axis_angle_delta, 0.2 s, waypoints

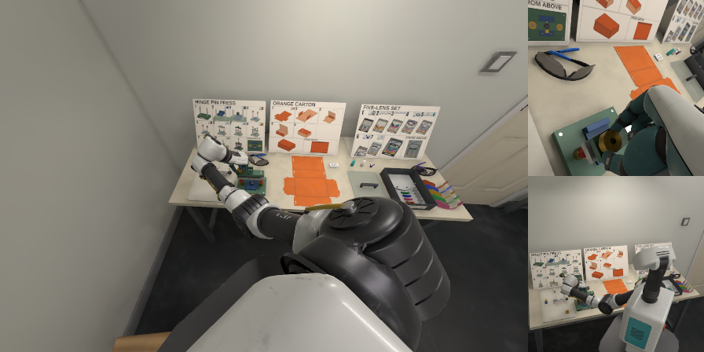R 538 -332 132, 1 0 -100, -17 -99 0, 11, tips 12 28 124, 15 65 125, 6 44 68, -9 40 61, -21 39 55. Base. Head -41 51. Camera 50 -53 763, 47 -42 -78, -66 -75 0

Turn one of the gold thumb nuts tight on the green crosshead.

position: 0.1 0.0 0.0; rotation: 0.01 0.01 1.00 13.5; gripper: 1.5; thumb: 0.1 -0.3 0.0; index: 0.0 0.3 0.0; middle: 0.0 0.0 0.1; ring: 0.0 0.0 0.1; little: 0.0 0.0 0.1
base: 0.0 0.0 0.0
